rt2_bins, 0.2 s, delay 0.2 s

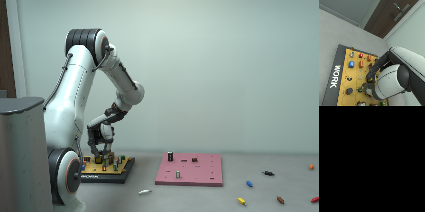R 721 82 75, 0 1 -100, 41 91 1, 2, tips 30 47 177, 30 84 178, 8 57 91, -14 53 83, -30 54 77. Base. Camera -658 -344 593, 96 14 -23, 13 -99 -3

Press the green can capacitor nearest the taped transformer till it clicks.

0 127 128 122 128 128 128 250 127 127 128 128 128 128 128 128 128 128 128 128 128 128 128 128 128 128
